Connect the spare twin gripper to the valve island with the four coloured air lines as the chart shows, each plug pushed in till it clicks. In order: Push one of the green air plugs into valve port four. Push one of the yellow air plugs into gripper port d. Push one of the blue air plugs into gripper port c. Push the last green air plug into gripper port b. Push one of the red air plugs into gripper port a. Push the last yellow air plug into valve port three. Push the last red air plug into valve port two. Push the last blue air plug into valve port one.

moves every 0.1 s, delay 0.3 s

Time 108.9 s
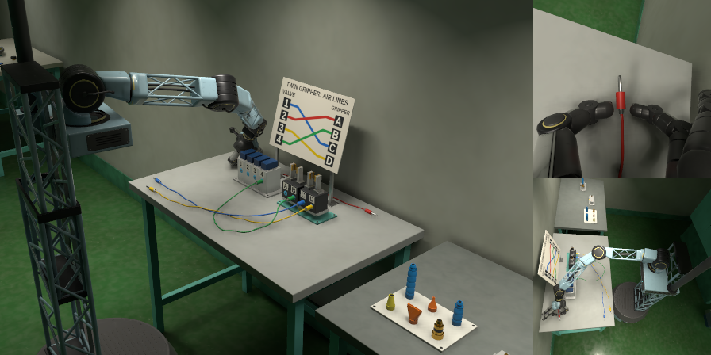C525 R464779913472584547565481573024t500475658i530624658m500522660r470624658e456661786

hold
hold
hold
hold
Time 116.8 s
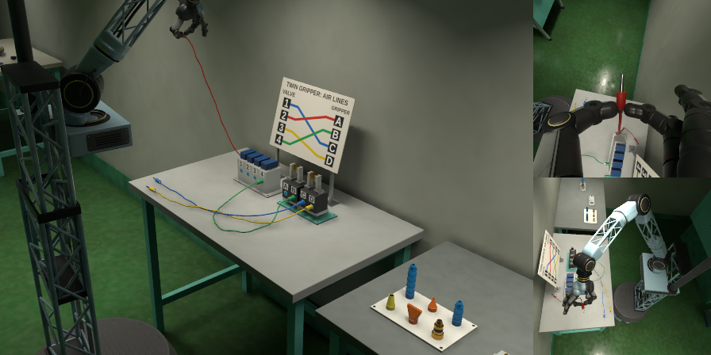C525 R409625893469584544566486574008t500482659i530595676m500513660r470595676e426545749

R489464496511497514500
R491469496510497513500
R491471497509498512500
R492475498508498510500
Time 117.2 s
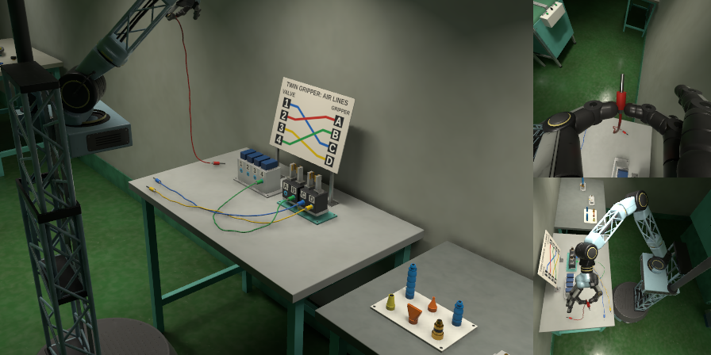C525 R402607891452569554566487574008t500482659i530595676m500513660r470595676e434551738

R493480498507498509500
R495486497505498507500
R498491498503499504500m500482490
R499494499
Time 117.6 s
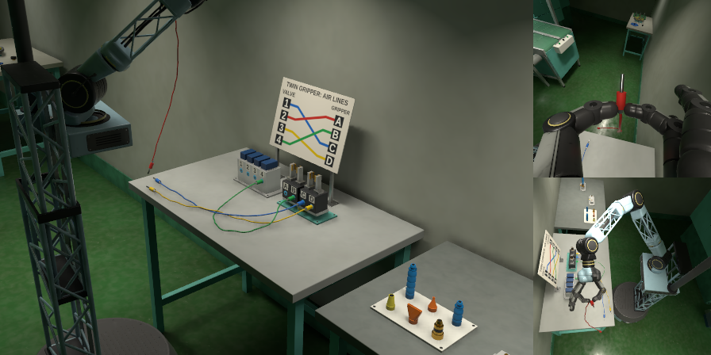C525 R398595890441554560565488575008t500482659i530595676m500513660r470595676e442559732

R499498500501500501500
hold
R501500500
hold
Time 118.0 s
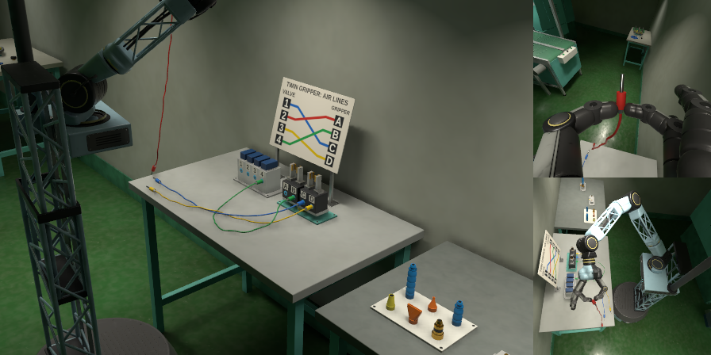C525 R396590889437547562565488575008t500482659i530595676m500513661r470595676e445563731

hold
hold
hold
hold
